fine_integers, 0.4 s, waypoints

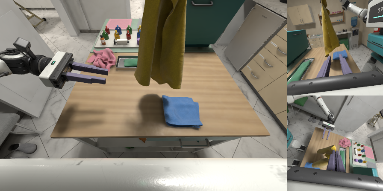R 453 -63 1296, 25 59 -77, 95 0 31, 2. L 424 147 1029, 1 -97 -24, -100 -1 -1, 34. Base. Head 0 55. Camera 142 0 1309, 57 0 -82, 0 -100 0
45293,-6278,129554,-18502,-20561,-9407,203,42398,14679,102940,13925,-13894,10902,3405,0,0,0,-13,9616

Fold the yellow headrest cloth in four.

45171,-6179,129561,-18475,-20558,-9417,244,42374,14658,102995,13888,-13831,10888,3405,-7,1,0,-10,9614
